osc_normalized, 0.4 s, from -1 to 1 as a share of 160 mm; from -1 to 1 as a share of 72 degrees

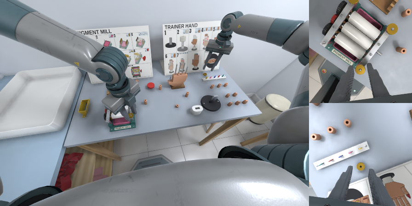R 645 -488 61, 0 0 -100, 52 85 0, 40. L 369 49 82, 0 -1 -100, 70 -72 1, 33. Camera 126 -16 499, 56 -11 -82, -19 -98 0

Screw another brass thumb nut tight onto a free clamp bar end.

[0.000, 0.000, 0.000, 0.000, 0.000, 0.000, 0.37, 0.002, 0.004, -0.001, 0.000, 0.001, -0.048, 0.99]
